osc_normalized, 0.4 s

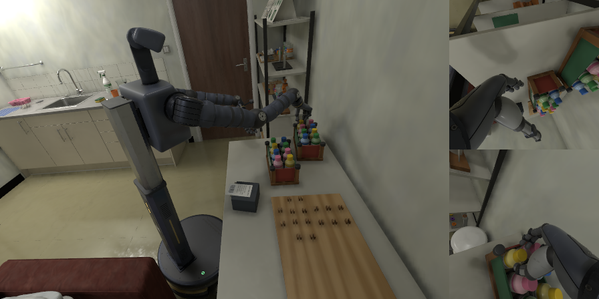R 781 -287 956, 0 0 -100, 99 -15 0, 39, tips 15 20 124, 24 74 126, 7 74 125, -10 40 63, -21 39 58. L 575 -93 972, -28 -96 7, 9 5 99, 96, tips 15 12 123, 21 -106 124, 4 -106 125, -13 -107 122, -28 -104 102. Base. Camera -310 -907 1572, 51 67 -54, 73 -67 -13

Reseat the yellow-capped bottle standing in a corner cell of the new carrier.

[-0.309, 0.027, 0.313, 0.000, 0.000, 0.000, 0.18, 0.000, 0.000, 0.000, 0.000, 0.000, 0.000, 0.000, 0.000, 0.000, 0.000, 0.000, 0.016, 0.000, 0.000, 0.000, 0.000, 0.000, 0.000, 0.000, 0.000, 0.000, -1.00, 0.000, 0.000, 0.000, 0.000, 0.000, 0.000, 0.000, 0.000, 0.000, 0.000, 0.000, 0.000, 0.000, 0.000, 0.000, 0.000, 0.000, 0.000]
